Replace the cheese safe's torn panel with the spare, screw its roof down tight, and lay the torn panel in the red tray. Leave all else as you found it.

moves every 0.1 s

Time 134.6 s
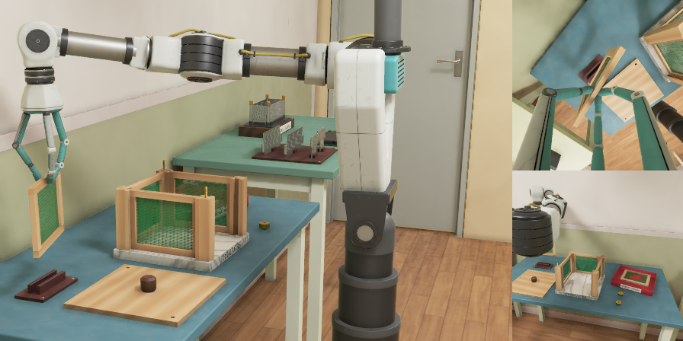C513 R391604655504600500600496497004t500485698i504504696m496504697e470542692

R505489503500492500500
R509480506499485499500t500535484i484473486m517472486
R513473509499479498500
R516472511498477497500
R518474513498476497500t500536484i485473487m516473486
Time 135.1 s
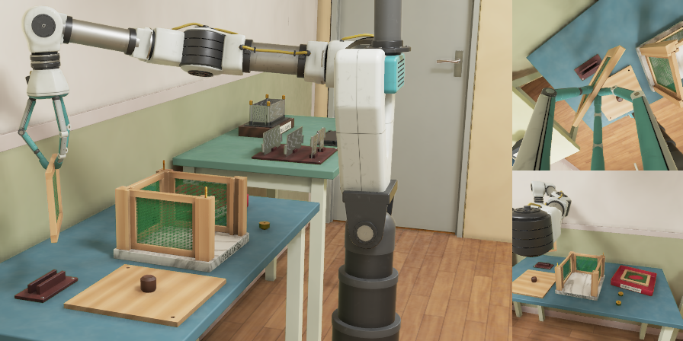C513 R395596659506600499598495521004t500484698i504503696m496503697e471539696

R519476514498476497500
R520478516498476497500
R522479516498476497500
R523482517498476497500
R523483518497476498500e507490529
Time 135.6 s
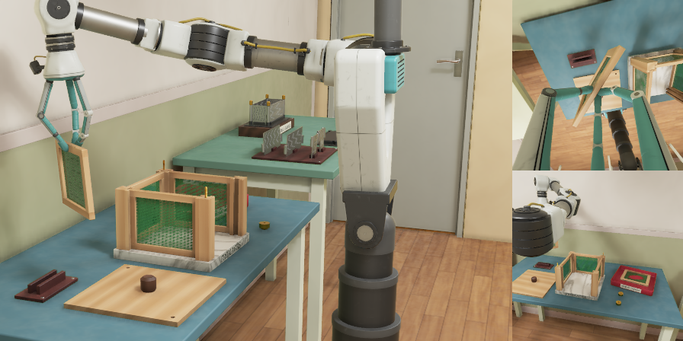C513 R404587666510600499584492554004t500484698i504503696m496503697e473537707

R524485518497476497500e510485529
R524486519497477497500e512482530
R525487519497477497500e512480529
R525490519497477497500e514482528
R524490520496476497500e516480529
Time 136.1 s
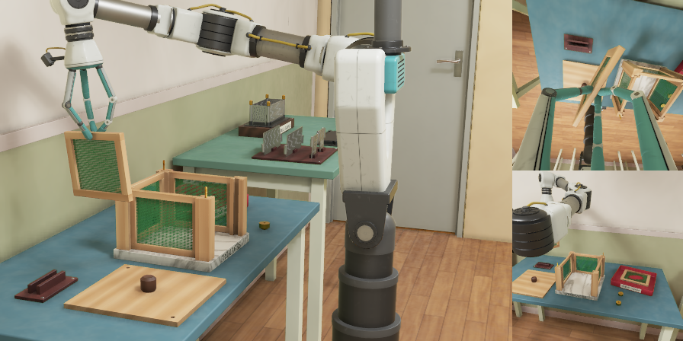C513 R414582674513599498561493579004t500484698i504503696m496503697e478529721

R525490519496476497500e515481526
R526491520496476497500e516483526
R526492519496477497500e516486525
R525493520495477497500e516490525
R525493520495477497500e517489524
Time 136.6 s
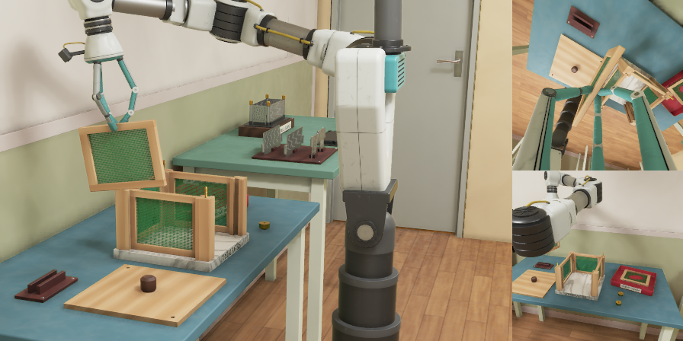C513 R424579683518598498530497595004t500484698i504503696m496503697e485522732

R526493520495476498500e517491524
R526492520495476498500e517492523
R526492519495477498500e517490521
R525493520495477497500e519491521
R525493519495477497500
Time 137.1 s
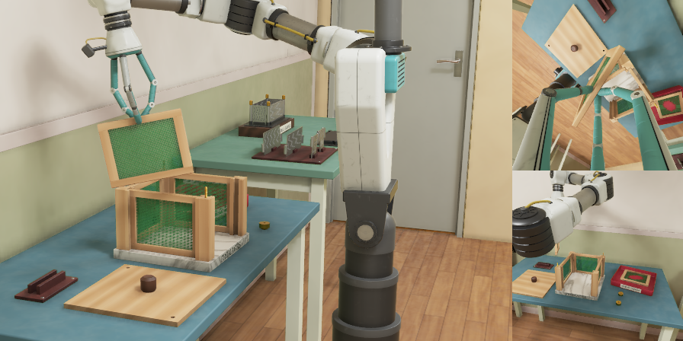C513 R435576692521598497496504600004t500484698i504503696m496503697e493517742

R525493520494477497500e518495520
R525492520494477498500e521493521
R526492520494477498500e521493520
R526493519494477498500t500537483i486473488m515473487e521491518
R525493520494477497500e521492517
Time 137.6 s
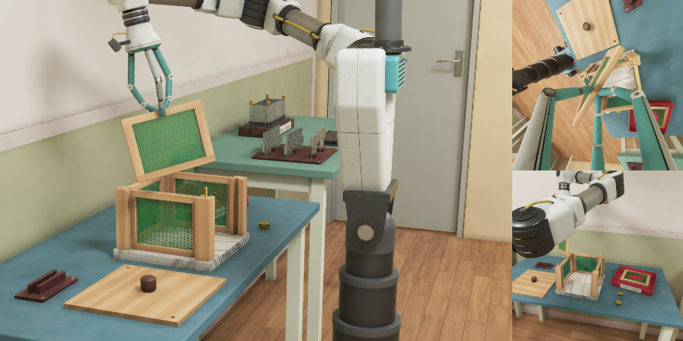C513 R446574701525597496463513592004t500485698i504503696m496503697e502514750

R525493520494477497500e521494517
R525494520493477498500e522494517
R526495520493477498500e522496517
R526495520493477498500e522498517
R526497520493477497500e522496515
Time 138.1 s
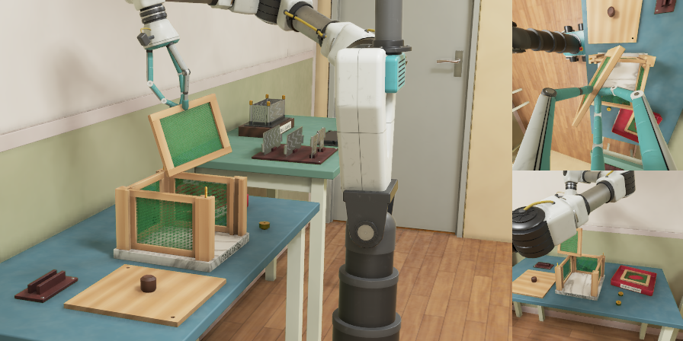C513 R457572710529596496435523573004t500485698i504503696m496503697e511511758

R525499520493477497500e522498515
R524502519492478498500e521503516
R523506517492478498500
R519511514493480498500
R515515510494482498500
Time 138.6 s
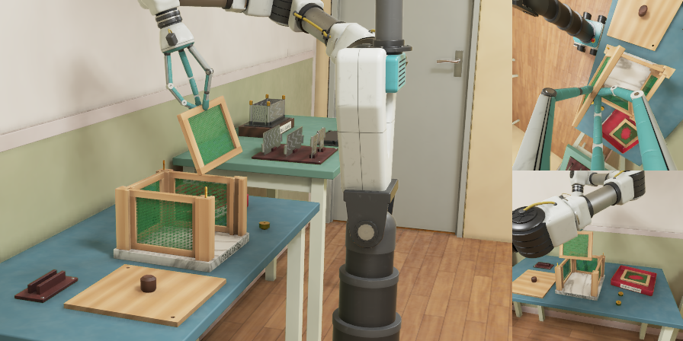C513 R466575718533594495417531546004t500485698i504503696m496503697e519513764

R509517506496486499500
R505518502497490499500
R502516500
R501514499
R501509499
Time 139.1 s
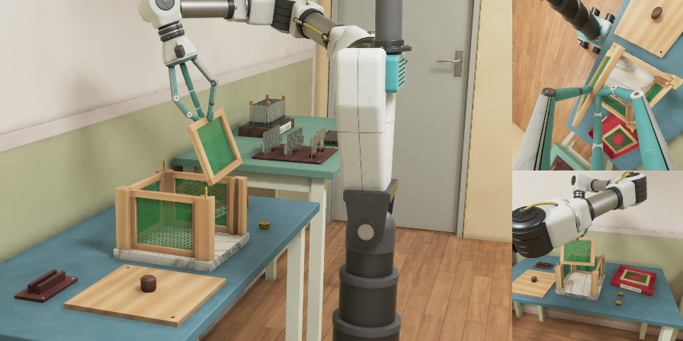C513 R468582719535594496413534535004t500485698i504503696m496503697e520517766

hold
R501500498
hold
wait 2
R500502499499500501500
R499505499499500502500
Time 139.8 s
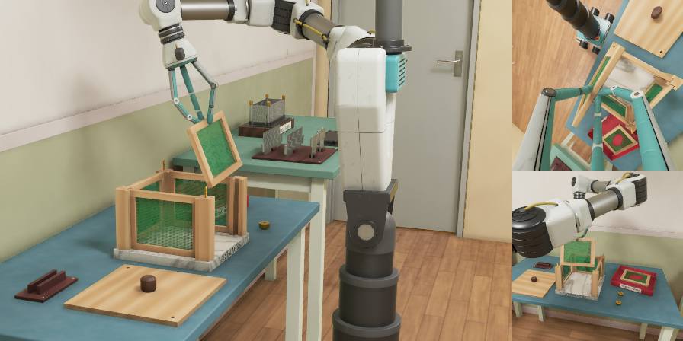C513 R468583719534594495413534535004t500485698i504503696m496503697e520518766

R499508500
R500508499
R500507499
R500506499
R500504500501501500500
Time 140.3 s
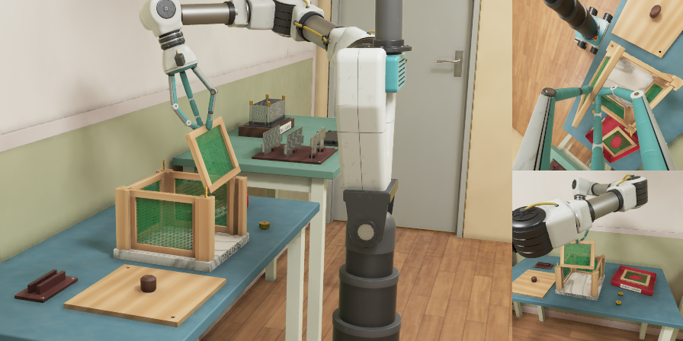C513 R467587719533594495412533535004t500485698i504503696m496503697e521520767

R499503501501503500500
R498501501501504500500t500538482i487473488
R497501501500504500500
R498501499499503500500e502500501
R499501497497501501500
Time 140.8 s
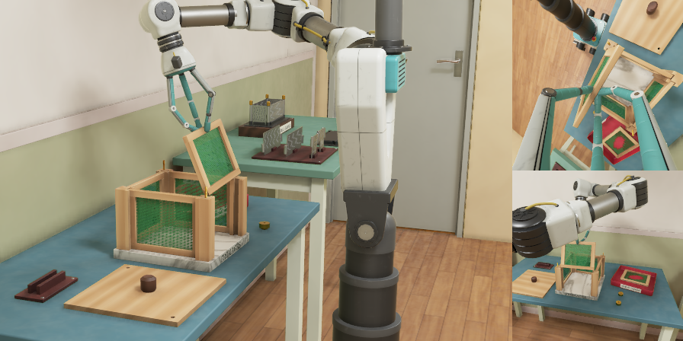C513 R466588720533594493414533539004t500485698i504503697m496503697e521520767

R501501497496499502500
R503501498496499502500
R504502501496499502500
R503502502497499502500
R502501501498498503500
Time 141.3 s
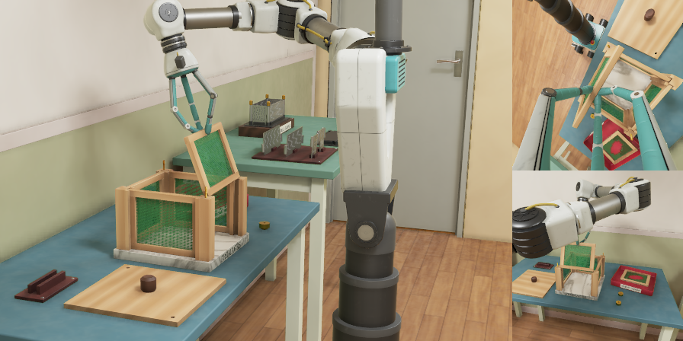C513 R467589720530595489412532536005t500485698i504503697m496503697e524521769

R502499500500497504500
R503498499501497506500
R506497498502497508500
R513496496503499511500
R521495493505500514500
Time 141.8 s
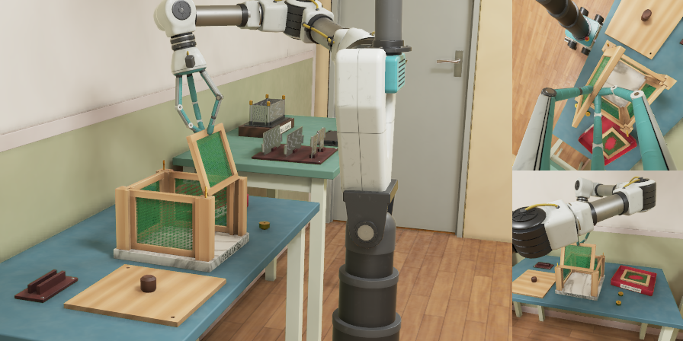C513 R469589720520598492408522533005t500485698i504503697m496503697e529521772

R526496492506500516500t500534486i468481480m532481480
R527496491506500516500
R526499491505500514500
R522500492504500511500e529502509
R515501494502500507500
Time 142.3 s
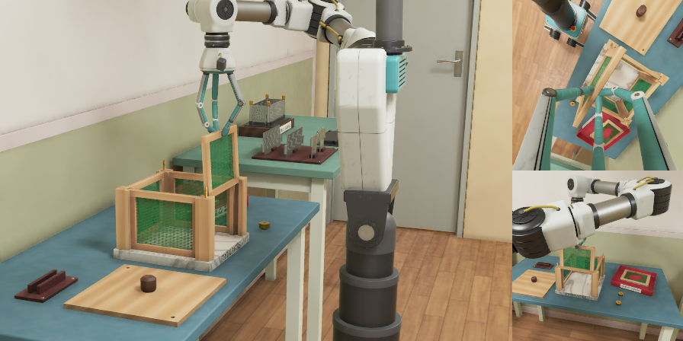C513 R478589718500600499406500534005t500487697i503505697m496505697e542522776

hold
R503499497
R501499498
hold
hold
R501502499
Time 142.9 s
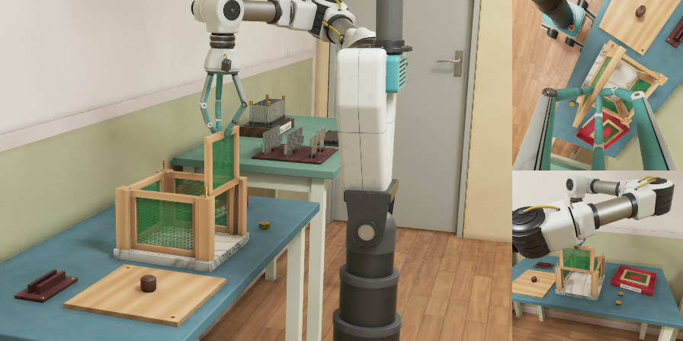C513 R479589717498600499406499534005t500487698i503505697m496505697e545522777

R501507499
R501514499
R501520499
R501529498
R501536498
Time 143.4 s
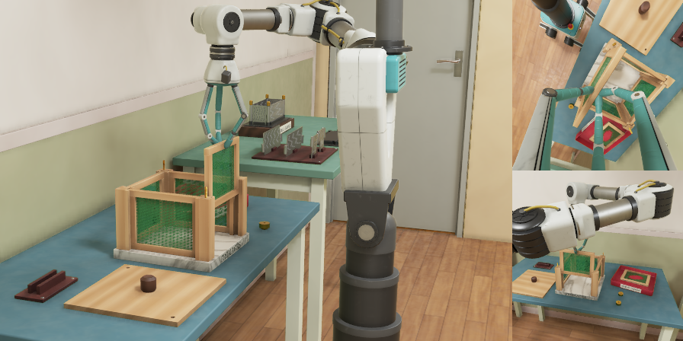C513 R479597717499600500406499534005t500487698i503505697m496505697e544524777

R501542498e501513503
R501544499
R501542499
R501538499
R500531499
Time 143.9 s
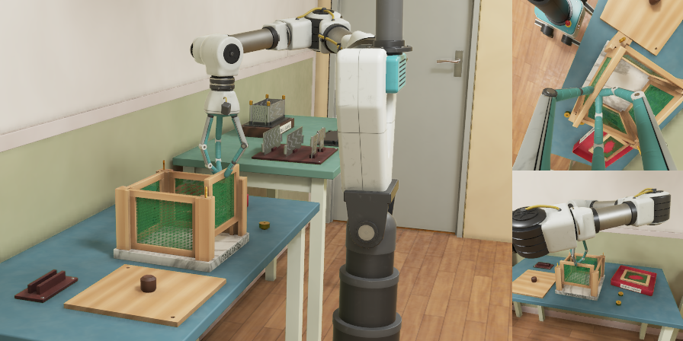C513 R479615717499600499406499534005t500486698i503505697m497505697e543530778

R500525499
R500519499
R500514499
R500510499
R500507500
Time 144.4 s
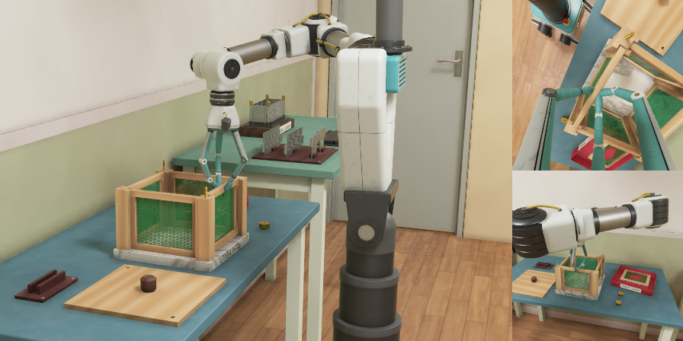C513 R479623717499600499406499534005t500486698i503505697m497505697e541533778

hold
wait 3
Rt500517494i483489491m517489491
R500498499t500501500i500500501m500500501
R500497499t500499500i501500500m499500500
R500496499501500500500t500499500i501501500m499501500
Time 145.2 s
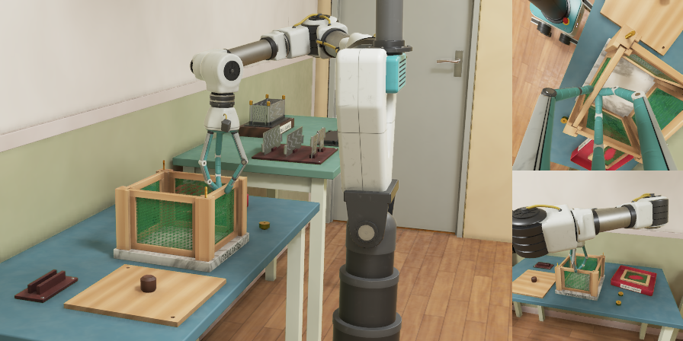C513 R479623717499600500406499534009t500483698i505506698m495506698e541533778

R501492499t500499499i501501499m499500499
R500486498t500499499i501501499m498501499
R498477492t500491500i511505501m488506501
R494471484500499500500t500482501i518508502m482509502e490487495
R486471469500498500500t500486501i518508502m483508502e473481488
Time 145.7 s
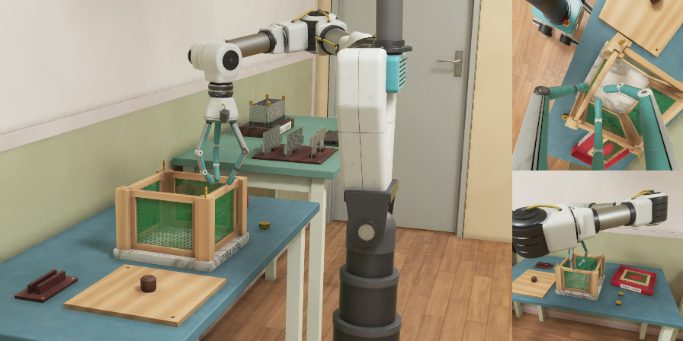C513 R477616714498600500406499534038t500470698i519512698m481513699e540531778

R479475454500497500500t500494501m489504501
R473480444500497500500t500502501i505502501
R471484439500497500500t500502501
R472486438500497500500e443485463
R472487437500496500500e445486459
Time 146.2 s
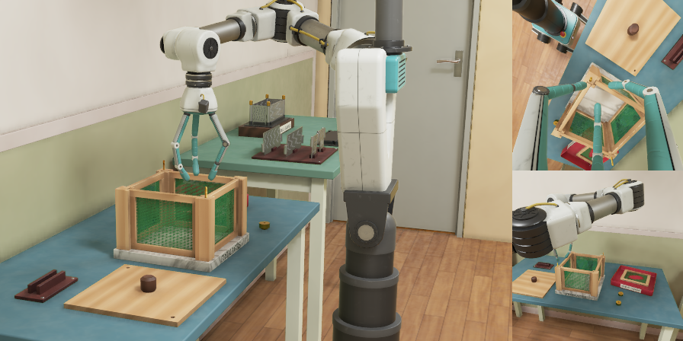C513 R466608692499600500404499530049t500469700i527516700m474515699e517523766

R472489437500496500500e449488458
R471491437500496500500e451493455
R471497438499497500500e454498453
R472505438499497500500e457503453
R473517441499497500500e460510453
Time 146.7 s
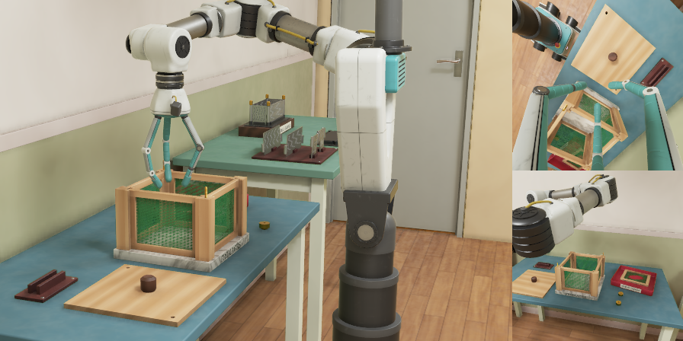C513 R453607666500600500403500525049t500469700i527516700m474515699e495519745

R476529446500496500500e463517454
R480541455500496501500e469523460
R484549465500497501500
R490552475499497501500
R494551484
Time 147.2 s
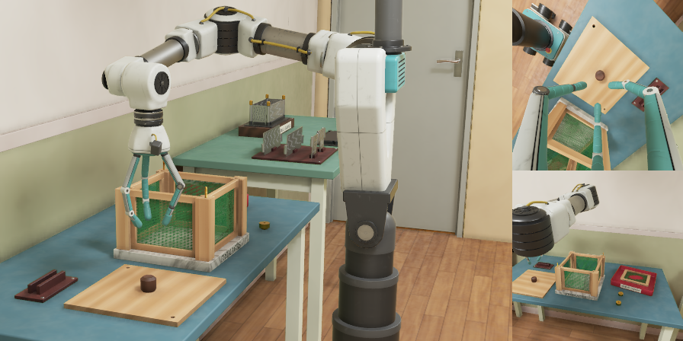C513 R445626650500600500402500520049t500469700i527516700m474515699e481528728

R497545491500497501500
R499538495
R500529497500498500500
R500522498
R500515499
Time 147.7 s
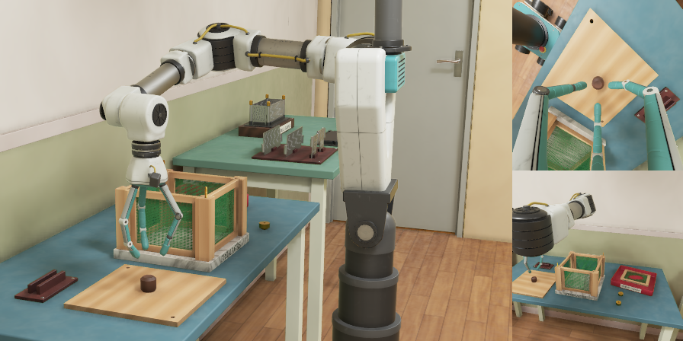C513 R444640648500600500402500517049t500469700i527516700m474515699e478538725

R501510499
R501505499
hold
hold
hold
R500505499t500503499i497498499m503498499
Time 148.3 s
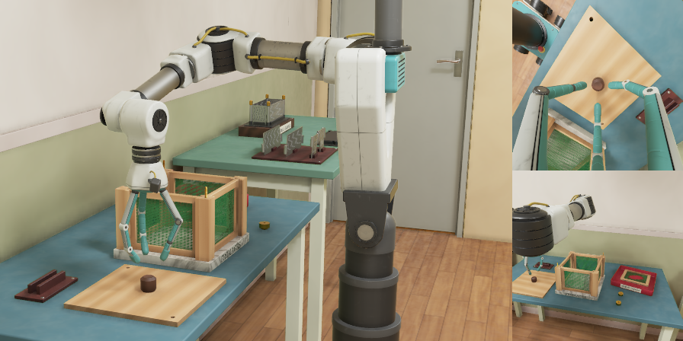C513 R444642648500600500401500517049t500469700i527516700m474515699e478540725

R500511500t500513497i484491496m515491496
R500520500t500504499i496497499m504498499
R500526500t500513497i485491496m515492496
R501527499t500494502i508504503m492505503e498514496
R500525499i507504502
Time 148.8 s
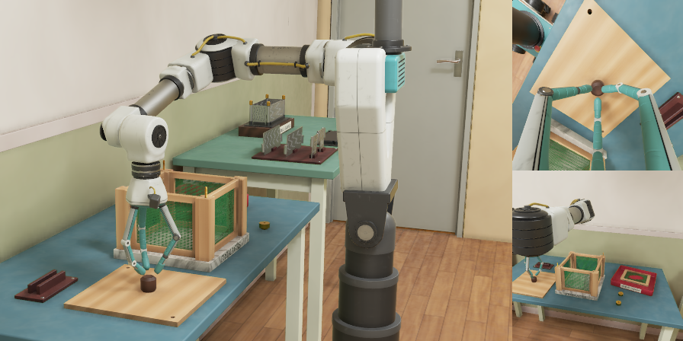C513 R444652649500600500402500517029t500477698i517510698m483510698e478544724

R501519499
R501514499
R501510499m499500500
R500507499
R500504499
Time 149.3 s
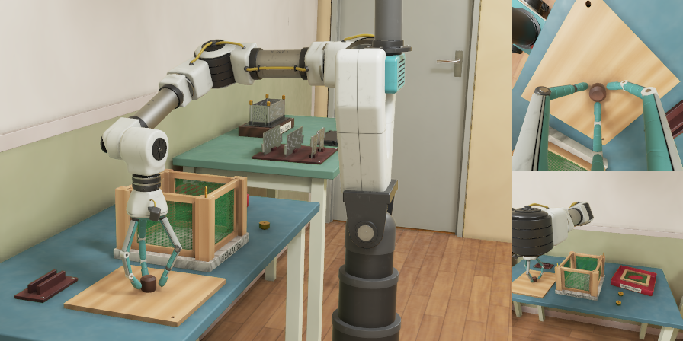C513 R444657648500600500401500517043t500472700i524514699m475514700e477548722

hold
R501500499
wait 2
Rt500505500i496498500m504498500
hold
Rt500505500i496498500m504498500
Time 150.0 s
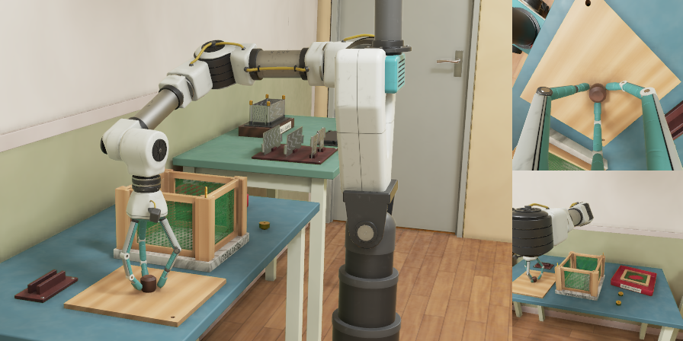C513 R444658649500600500401500517037t500476700i521512699m478513699e477548722

Rt500505500i496498500m504498500
Rt500505500i496498500m504498500
Rt500501500i496498500m504498500
Rt500502500i499499500m501499500
Rt500515495i483490494m517490494
Rt500528489i467481485m532481485
Rt500537483i456475476m543475476
R500495499t500535485
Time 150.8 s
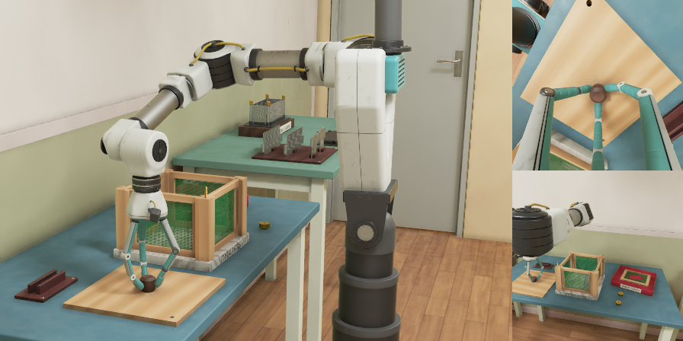C513 R444658649500600500401500517026t500482698i518511699m483511699e477548722

R501488499
R501476499t500533486i457474476m541473477
R501464499
R501451500
R501439501
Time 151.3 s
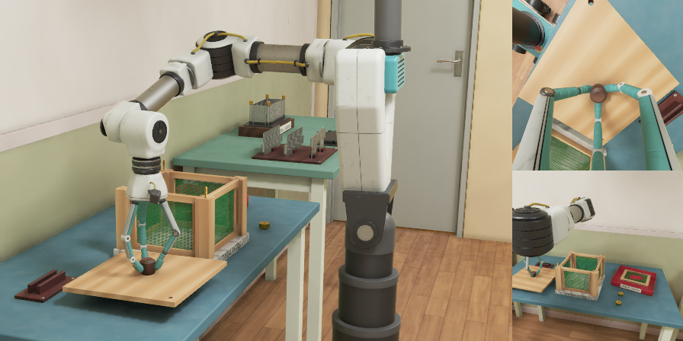C513 R444646649500600500401500517026t500482698i517511699m483511699e478543724

R501432504
R502429505e511460514
R503429508
R503428511500501500500
R504430517
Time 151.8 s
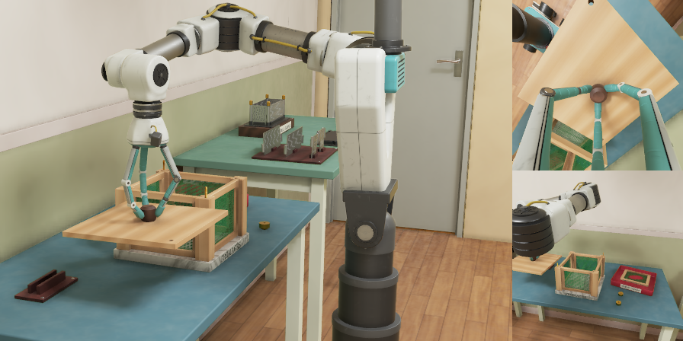C513 R445617652500600500402500518026t500482698i517511699m483511699e482527730

R505432522
R506437530m542474476
R507442538e528476530
R508452547t500532487e533481536
R509464556e537487540
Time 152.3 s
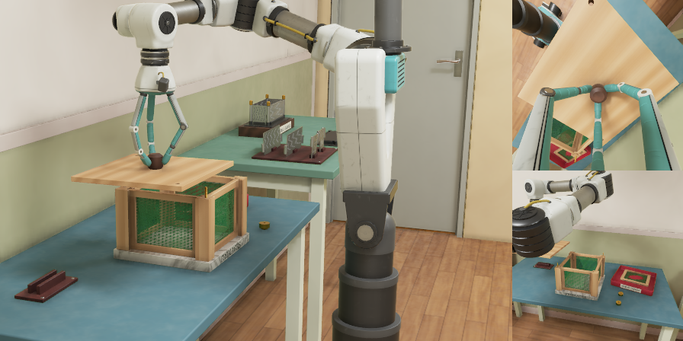C513 R447593668500600500402500518026t500482698i517511699m483511699e493515742

R510479562
R510492565
R510503567
R510509566e541516540
R510512566e542514536
